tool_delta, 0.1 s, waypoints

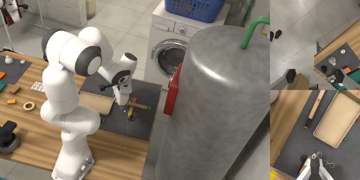R -32 1073 980, -25 97 -8, -29 0 96, 0. L -735 991 1563, 4 100 5, 55 2 -83, 80. Camera 1218, 5 72 70, 100 -7 0

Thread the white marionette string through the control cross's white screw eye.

R500499500500500501513 L500500500500500502500
